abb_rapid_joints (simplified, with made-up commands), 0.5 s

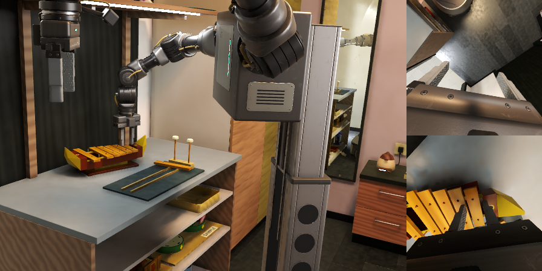R joints 78 69 -113 74 -56 5 -27, 424 -626 94, 0 0 -100, -83 -56 0, 37. L joints -39 138 44 102 -75 34 139, 497 393 467, 0 0 -100, 0 100 0, 110. Torso joints 777. Base. Camera 351 1194 588, -14 -96 -24, -99 13 5
T_ROB_R: MoveAbsJ [78.2,68.8,-113.2,73.9,-55.9,4.8,-26.8], v10, fine, tool0;
T_ROB_R: g_MoveTo 37.0;
T_ROB_L: MoveAbsJ [-38.5,138.4,43.5,101.6,-75.5,33.7,138.9], v10, fine, tool0;
T_ROB_L: g_MoveTo 110.0;
Set_torso [777.3];
Set_base [0.0,0.0,0.0];

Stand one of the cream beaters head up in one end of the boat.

T_ROB_R: MoveAbsJ [84.5,82.1,-109.9,94.5,-64.8,-2.7,-22.3], v200, fine, tool0;
T_ROB_R: g_MoveTo 51.0;
Set_base [-0.1,0.0,0.0];
